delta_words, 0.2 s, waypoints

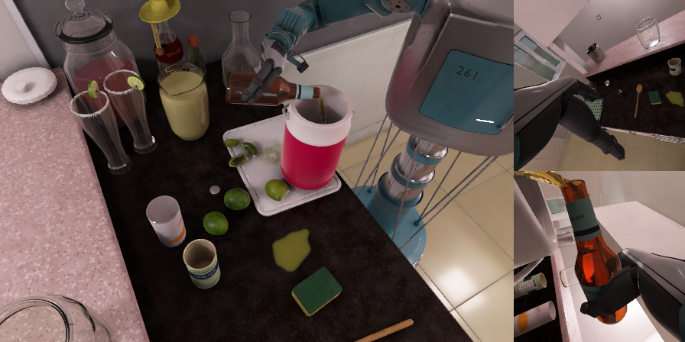R -8 514 561, -59 54 -60, 12 -68 -72, 46, tips 15 9 125, 20 67 125, 5 73 125. L 407 213 382, 0 100 0, 40 0 92, 96, tips 15 12 123, 21 -106 124, 4 -106 125. Camera 808, 1 81 58, 100 -2 0

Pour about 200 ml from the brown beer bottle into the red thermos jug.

R right 1 up 2 tipaway 0 close 15t501519499i500486496m499492497 L right 0
